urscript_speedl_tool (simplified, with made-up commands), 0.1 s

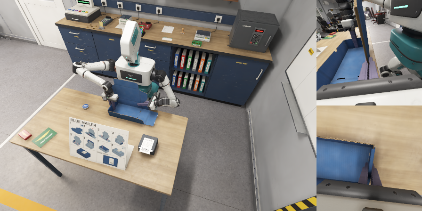R -364 1131 966, 2 100 -2, -95 2 31, 9. L -135 1090 986, -87 41 27, 30 0 96, 3. Base. Camera 1952, 2 75 67, 100 -3 0

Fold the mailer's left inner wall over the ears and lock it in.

right: speedl(in_tool([0.002, 0.019, -0.007, 0.00, 0.00, 0.00]), a=5)
right: rq_move(244)
left: speedl(in_tool([0.000, 0.000, 0.000, 0.00, 0.00, 0.00]), a=5)
left: rq_move(255)
set_base([0.000, 0.000, 0.00])
